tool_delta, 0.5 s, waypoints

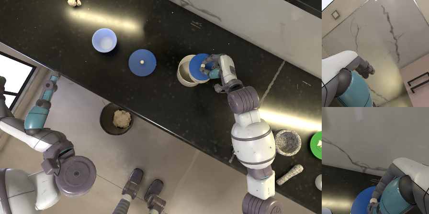R 184 928 233, -56 80 22, 36 0 93, 3, tips 24 42 153, 24 74 155, 9 56 79. L -314 496 91, -4 6 100, 99 -9 5, 119, tips 21 13 152, 30 -130 154, 6 -130 154. Camera 1158, 0 100 6, 100 0 0

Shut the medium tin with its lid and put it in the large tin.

R479501573499503499497t504519494i503482493m500500500 L500498500500500500500
